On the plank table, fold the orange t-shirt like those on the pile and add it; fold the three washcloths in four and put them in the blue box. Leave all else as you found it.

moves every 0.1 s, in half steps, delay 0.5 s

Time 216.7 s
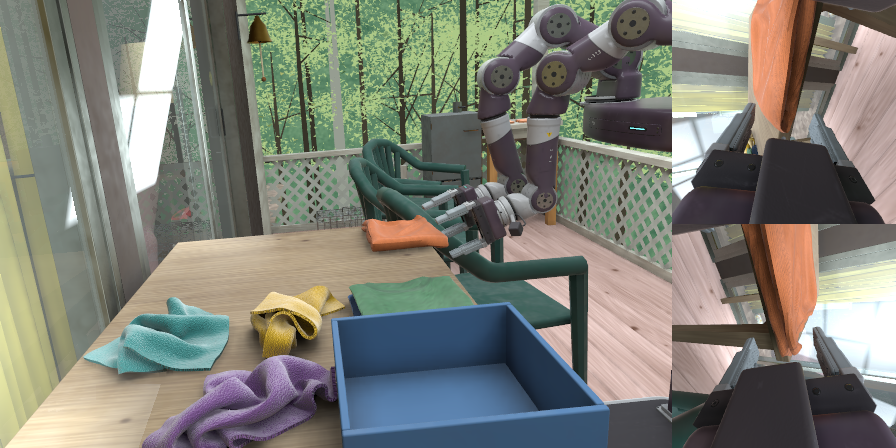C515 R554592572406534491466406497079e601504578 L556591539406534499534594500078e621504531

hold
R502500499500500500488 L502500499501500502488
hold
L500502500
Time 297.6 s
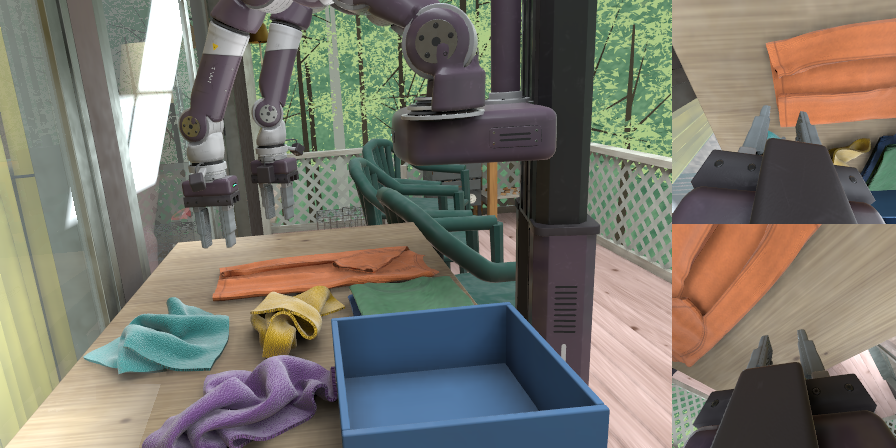C515 R463572531500600501408500540038e493452537 L438572488500600500599500486039e477458476

hold
hold
hold
hold
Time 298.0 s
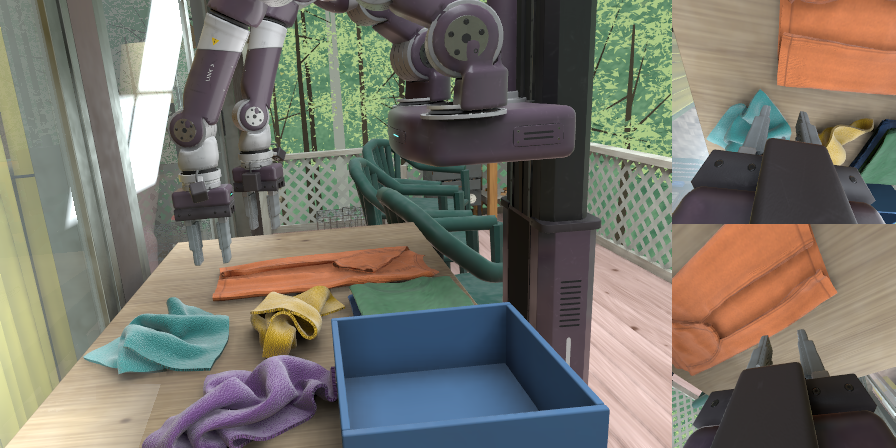C515 R458571511500600501403500523038e486452522 L441572464500600500600500504039e481458460

R481510500499492498500 L499510514501500497500
R462518503498486497500 L497518530
R454522502500482496500 L494522536500500496500
R454522502500482496500 L494520536500500496500
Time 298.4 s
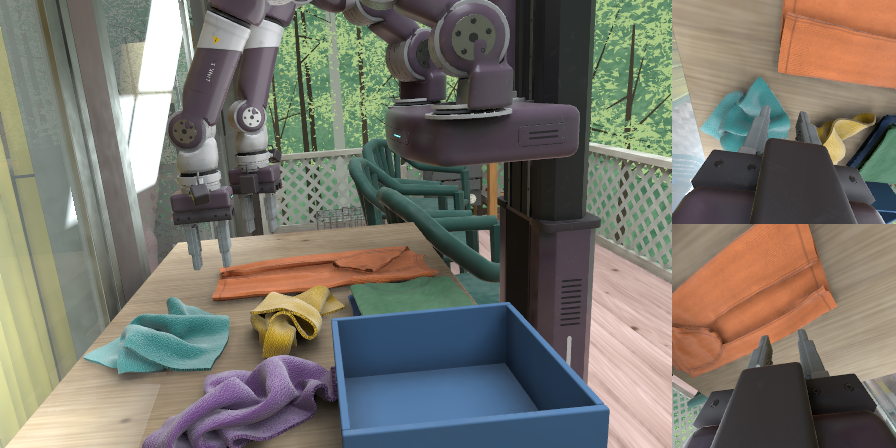C515 R457572508500600501402500520038e485452520 L442572461500600500600500506039e482458458

R456522501500482496500 L498520534500500496500
R453520501498482497500 L498522534501500497500
R454522502498482497500 L496522535502500496500
R459520502498484497500 L497518533
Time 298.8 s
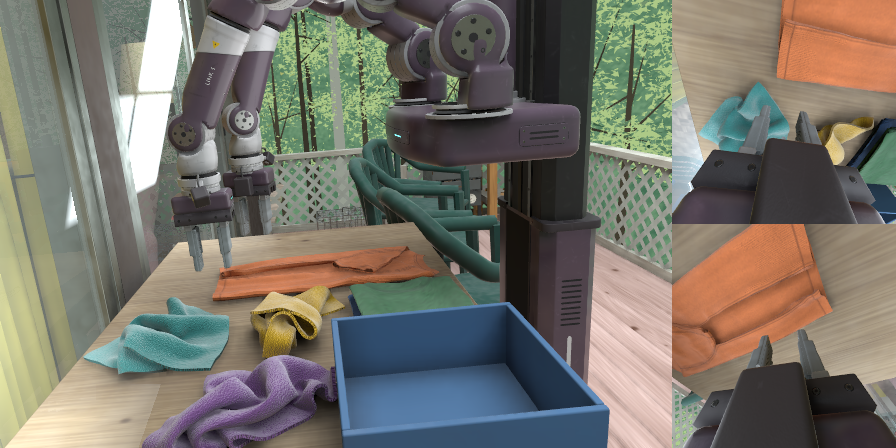C515 R453573508502600501401501515038e483455521 L442574464501600500600499506039e481460460

R475512501 L498512520501500497500
R493504500
hold
hold
